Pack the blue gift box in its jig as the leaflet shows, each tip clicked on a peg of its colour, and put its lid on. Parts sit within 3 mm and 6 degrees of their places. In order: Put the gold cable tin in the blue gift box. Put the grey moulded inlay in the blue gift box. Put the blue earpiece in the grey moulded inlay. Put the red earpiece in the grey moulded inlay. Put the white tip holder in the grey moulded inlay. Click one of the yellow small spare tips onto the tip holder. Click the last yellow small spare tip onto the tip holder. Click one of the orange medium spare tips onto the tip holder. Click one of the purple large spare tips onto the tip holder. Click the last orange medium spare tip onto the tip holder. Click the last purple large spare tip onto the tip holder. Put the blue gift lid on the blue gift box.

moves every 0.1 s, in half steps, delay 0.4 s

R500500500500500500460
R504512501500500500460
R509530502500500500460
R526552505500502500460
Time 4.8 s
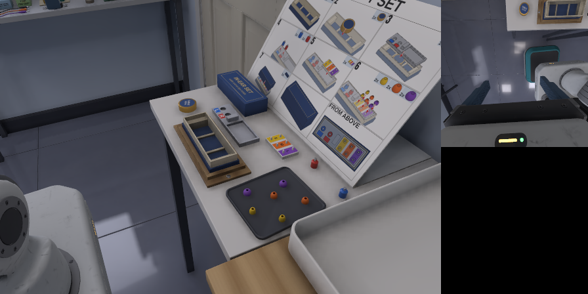C539 R421538403500600500546500411110e424471311

R551568510
R575574514500504500500
R586570515
R590564516
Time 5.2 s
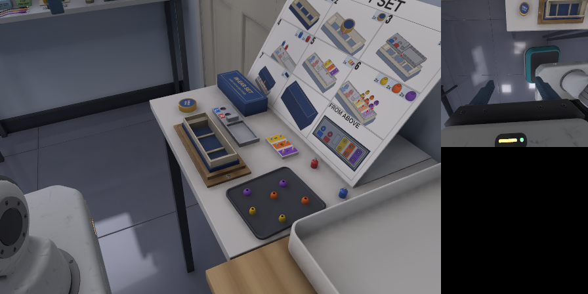C539 R423544404500600500545500411080e424471312

R592560517499502498500
R593560519499504498500
R593562519
R590564517502502499500
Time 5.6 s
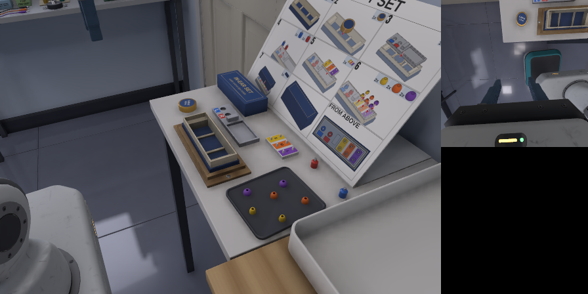C539 R440558407500600500544500410058e427472320

R588568516502502499500
R582574516
R573582516499502498500
R558584512499504498500
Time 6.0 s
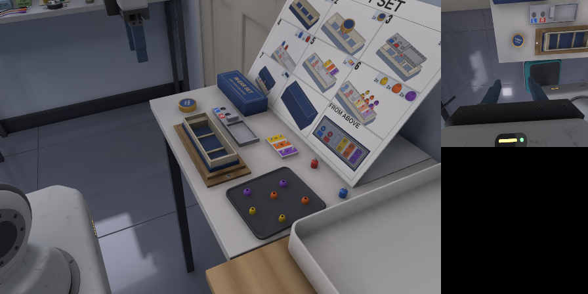C539 R459571411500600500542500409058e433474331

R540580507
R522564504
R511544501
R502524501
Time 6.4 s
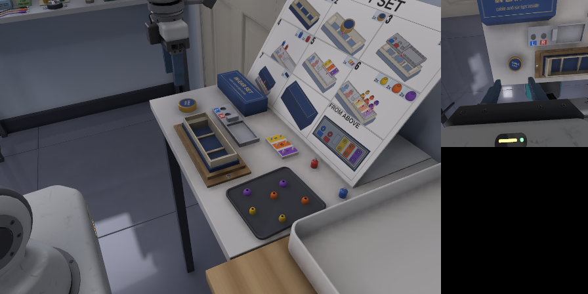C539 R473588414500600499540500408058e442480342

R500508500
hold
hold
R498510501
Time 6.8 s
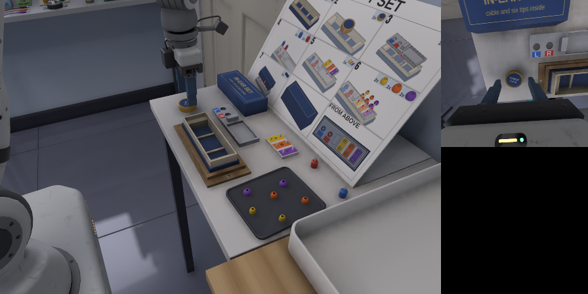C539 R477598414500600500540500408058e445483348

R496522501502500499500
R498524501
R500516500
hold
R500502500
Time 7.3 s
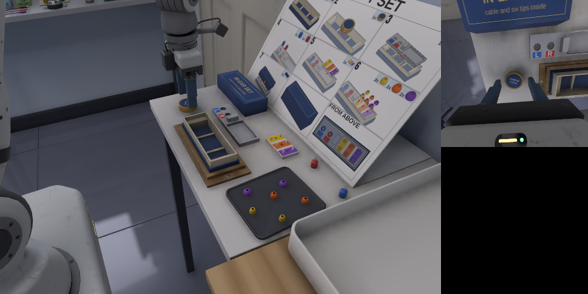C539 R476599415501600500540500408058e446484349

R500500500500500500492
hold
hold
R500498500500500500492
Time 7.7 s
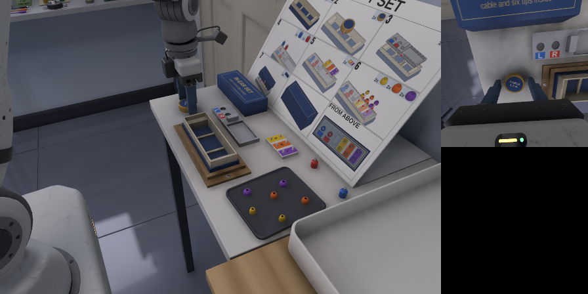C539 R476602415501600501540500408058e446484350

hold
R500500500500500500492
hold
hold
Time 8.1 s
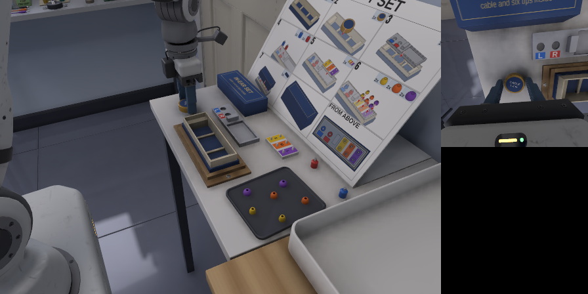C539 R476602415501600500540500408046e446484350

hold
R499500498500500500492
hold
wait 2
R501482496
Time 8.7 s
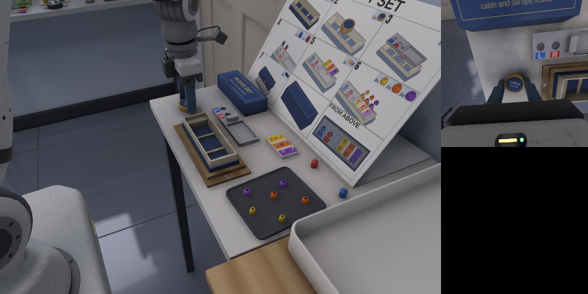C539 R476602415501600500540500408042e446484350

R504464486
R514450461
R523448435
R531456414
R532468403
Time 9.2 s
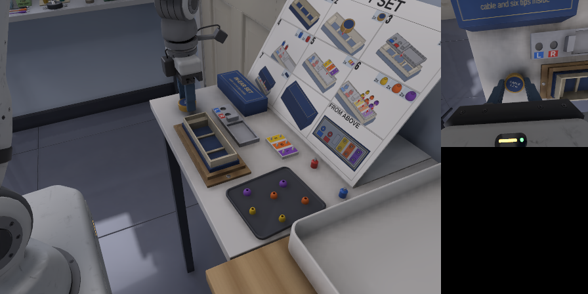C539 R477598412501600501540500408042e445483347

R534480401
R534488403
R533500411
R526510426
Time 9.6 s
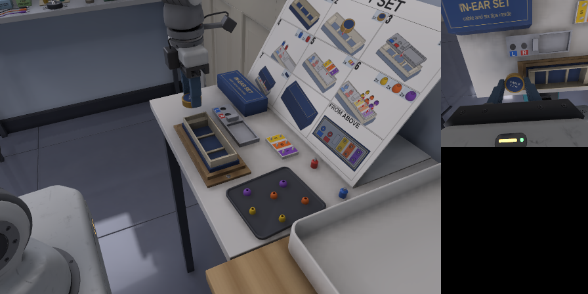C539 R482590397500600501540501408042e443477333

R517514451
R509516474
R504510491
R501504496
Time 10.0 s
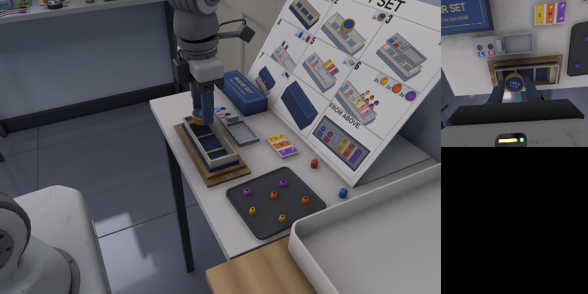C539 R489590379500600501540501408042e442474323

hold
R500500500
R501502502
R501510502
